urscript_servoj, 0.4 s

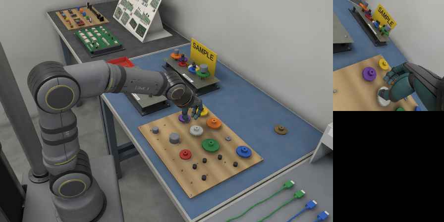R joints -5 -3 13 118 12 29 -17, 449 161 49, 0 0 -100, 89 45 0, 22, tips 13 22 105, 20 57 105, 5 57 105. Torso joints 363. Base. Camera 179 -505 669, 20 74 -64, 97 -25 1
servoj([-0.0955, -0.0479, 0.2217, 2.0591, 0.2152, 0.4993, -0.3021])
rq_move(187)
set_thumb([0.013, 0.022, 0.105])
set_index([0.020, 0.057, 0.105])
set_middle([0.005, 0.057, 0.105])
set_torso([0.363])
set_base([0.000, 0.000, 0.0000])

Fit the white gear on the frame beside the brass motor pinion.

servoj([-0.0658, -0.0125, 0.1725, 2.0455, 0.2967, 0.4937, -0.4478])
set_thumb([0.013, 0.023, 0.105])
set_middle([0.005, 0.056, 0.105])
